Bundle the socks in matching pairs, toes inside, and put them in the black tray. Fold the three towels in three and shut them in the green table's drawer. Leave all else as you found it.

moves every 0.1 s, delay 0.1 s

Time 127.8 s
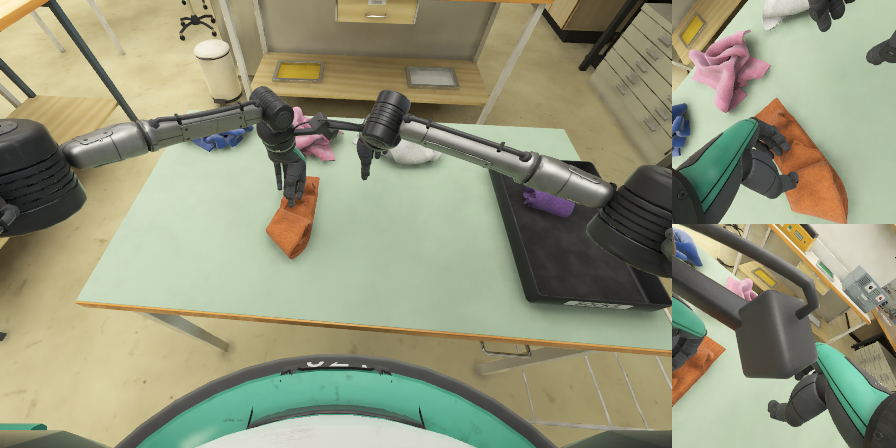C558 R516616360500600500508500600047t515516624i521577625m504578626r488578622l472580609e586564288 L476630349492586450486449415033t515477625i521430625m504430625r488429622l472427609e417554295 E500554

L499485500511500498500
L498487496513500498500
L497488491513500498500e475491489
L497488487513500498500
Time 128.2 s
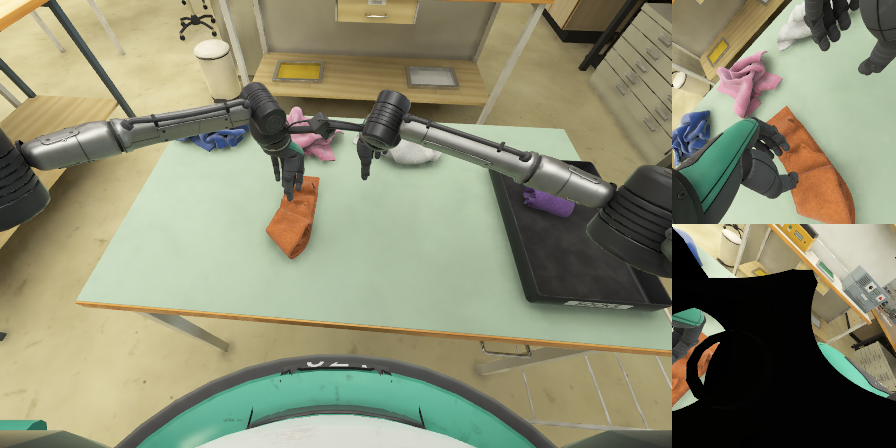C558 R516616360500600500508500600047t515516624i521577625m504578626r488578622l472580609e586564288 L476624349494594466485465407033t515477625i521430625m504430625r488429622l472427609e408551291 E500554

L496489484512500498500
L495490482512500498500
L495491480511500498500
L495492479510500498500
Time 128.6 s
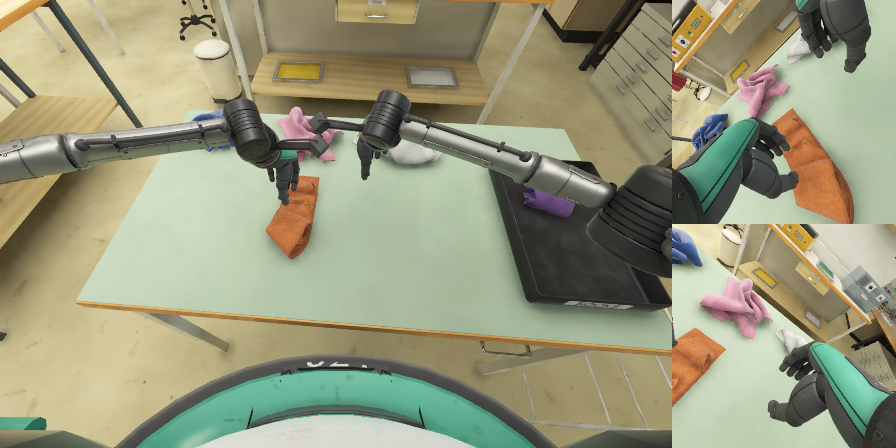C558 R516616360499600500508500600047t515516624i521577625m504578626r488578622l472580609e586564288 L474620342497599483484483403033t515477625i521430625m504430625r488429622l472427609e398549285 E500554

L495494480508500499500
L496496482506500499500
L497497486504500499500
L498498489503500499500
